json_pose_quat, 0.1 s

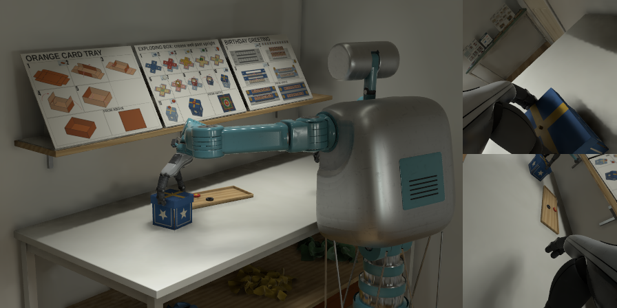R 416 -165 124, 14 -12 -98, 43 90 -5, 96, tips 15 -27 114, 21 121 115, 4 121 115. L 427 517 92, -1 -3 -100, 37 -93 3, 95, tips 15 10 124, 21 -100 125, 4 -100 125. Base. Camera -1413 1514 740, 81 -54 -24, -55 -83 1
{"right": {"position": [0.416, -0.165, 0.124], "rotation": [0.080, 0.217, 0.972, -0.045], "gripper": 0.096, "thumb": [0.015, -0.027, 0.114], "index": [0.021, 0.121, 0.115], "middle": [0.004, 0.121, 0.115]}, "left": {"position": [0.427, 0.517, 0.092], "rotation": [0.015, 0.982, 0.186, -0.008], "gripper": 0.095, "thumb": [0.015, 0.010, 0.124], "index": [0.021, -0.100, 0.125], "middle": [0.004, -0.100, 0.125]}, "base": [0.000, 0.000, 0.000]}

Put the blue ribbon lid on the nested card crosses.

{"right": {"thumb": [0.014, -0.028, 0.114], "middle": [0.004, 0.122, 0.116]}, "left": {"position": [0.427, 0.517, 0.085], "rotation": [0.013, 0.983, 0.184, -0.009], "gripper": 0.081, "thumb": [0.015, -0.002, 0.127], "index": [0.021, -0.092, 0.126], "middle": [0.004, -0.095, 0.126]}}
